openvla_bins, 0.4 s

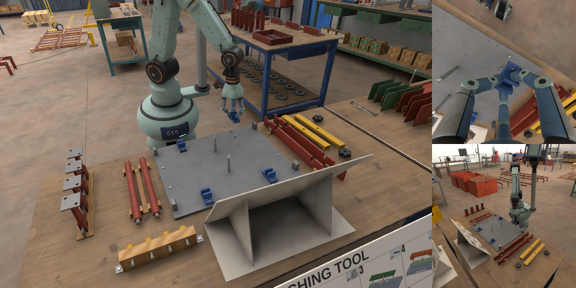R 74 -132 1128, 4 81 58, 93 -24 28, 20, tips 0 -11 145, 19 10 145, -19 10 145. Base. Camera 676, -4 -81 -58

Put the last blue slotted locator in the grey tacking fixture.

129 144 142 128 127 127 9 128 128 128 128 128 128 128 128 128 128 128 128
